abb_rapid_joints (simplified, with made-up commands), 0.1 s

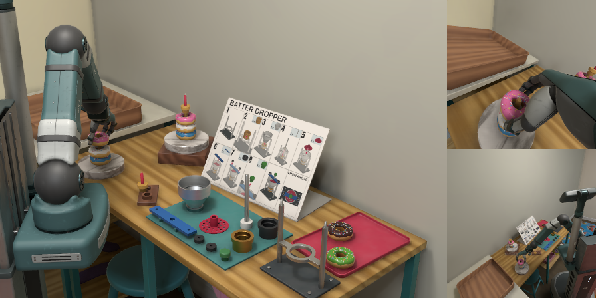R joints -87 31 109 -5 35, 62 622 123, -33 23 -91, 50 86 3, 66, tips 15 6 124, 21 86 125, 4 88 125. Torso joints 595. Base. Camera 383 -1345 971, 4 91 -42, 100 -5 -1
MoveAbsJ [-86.9,30.5,109.0,-4.7,34.9], v10, fine, tool0;
g_MoveTo 66.3;
Set_thumb [15.4,5.8,124.1];
Set_index [21.2,86.4,125.1];
Set_middle [4.2,87.9,125.4];
Set_torso [594.6];
Set_base [0.0,0.0,0.0];

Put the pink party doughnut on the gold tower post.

MoveAbsJ [-86.9,32.2,109.0,-6.5,34.9], v100, fine, tool0;
g_MoveTo 64.4;
Set_thumb [15.8,6.9,124.1];
Set_index [21.2,85.3,125.1];
Set_middle [4.2,88.1,125.5];
Set_base [0.1,-0.2,0.0];
